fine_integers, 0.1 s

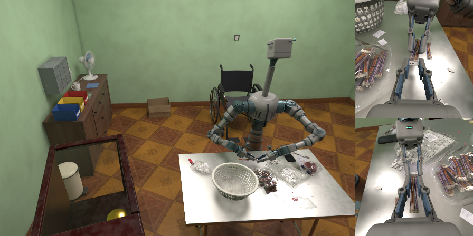R 413 -162 29, 12 86 -49, 99 -14 0, 14. L 419 -117 14, -5 -88 -46, -100 4 3, 21. Base. Camera 1941 -830 1343, -86 2 -52, 3 100 0
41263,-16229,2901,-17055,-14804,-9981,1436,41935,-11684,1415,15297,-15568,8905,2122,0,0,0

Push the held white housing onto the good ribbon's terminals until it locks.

41271,-16173,2877,-17041,-14789,-10002,541,41969,-11837,1548,16180,-16812,8106,27,1,0,2
